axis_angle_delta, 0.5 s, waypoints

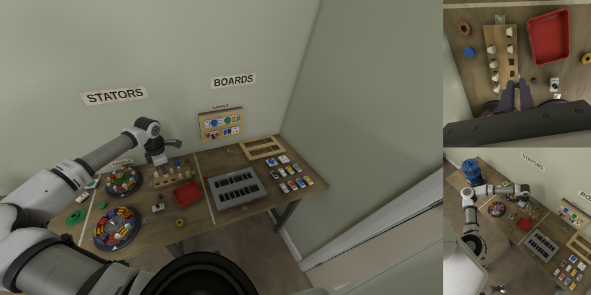R 728 75 112, 0 1 -100, -98 -20 0, 11. Base. Camera 249 -26 641, 69 -23 -68, -32 -95 0

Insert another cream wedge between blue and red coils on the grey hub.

position: -7.4 8.9 1.0; rotation: 0.00 0.00 1.00 51.5; gripper: 0.0
